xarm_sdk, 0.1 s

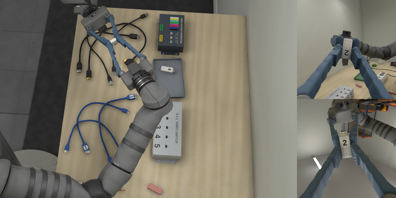R 517 99 330, -31 95 -5, -92 -31 -24, 19. L 512 129 308, 21 -90 37, -92 -31 -23, 19. Camera 373 -754 1676, 13 42 -90, 97 -24 3
right.set_servo_cartesian([516.5, 99.2, 329.9, -102.2, 75.9, 6.3])
right.set_gripper_position(132)
left.set_servo_cartesian([511.9, 128.9, 307.9, -32.0, -63.8, 138.0])
left.set_gripper_position(132)

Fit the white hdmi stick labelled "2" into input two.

right.set_servo_cartesian([516.9, 98.8, 330.1, -102.1, 75.9, 6.3])
right.set_gripper_position(0)
left.set_servo_cartesian([511.7, 128.9, 307.9, -32.1, -63.8, 138.0])
left.set_gripper_position(277)
